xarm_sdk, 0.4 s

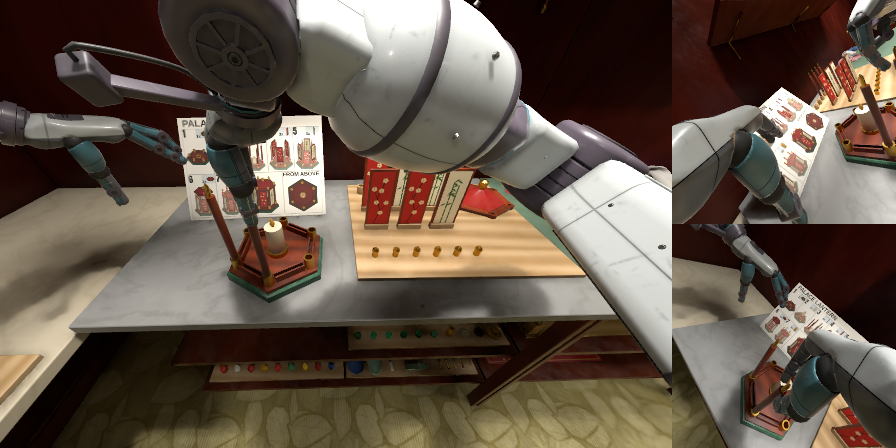R 568 135 229, -2 3 -100, 89 45 -1, 14, tips 21 34 153, 23 80 155, 9 56 83. L 725 395 206, 25 -24 -94, -66 66 -35, 119, tips 22 14 152, 30 -130 154, 6 -130 154. Base. Head -1 39. Camera 266 -2 433, 78 -2 -63, -2 -100 0
right.set_servo_cartesian([567.9, 135.2, 228.6, -179.7, -1.8, 116.8])
right.set_gripper_position(97)
right.move_thumb(20.7, 34.3, 153.3)
right.move_index(23.2, 80.3, 155.1)
right.move_middle(8.8, 56.3, 83.3)
left.set_servo_cartesian([724.9, 395.1, 206.3, -159.5, 0.5, -135.0])
left.set_gripper_position(850)
left.move_thumb(21.5, 13.5, 151.9)
left.move_index(29.9, -129.7, 153.6)
left.move_middle(5.8, -130.2, 154.5)
base.move(0.0, 0.0, 0.0)
head.move(-1.4, 38.7)

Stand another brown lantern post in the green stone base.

right.set_servo_cartesian([580.8, 126.2, 299.1, -179.6, -1.7, 116.3])
right.set_gripper_position(90)
right.move_thumb(21.7, 35.1, 153.3)
right.move_index(23.0, 80.3, 155.1)
right.move_middle(8.8, 54.2, 91.8)
left.set_servo_cartesian([724.8, 395.3, 206.1, -159.5, 0.4, -134.9])
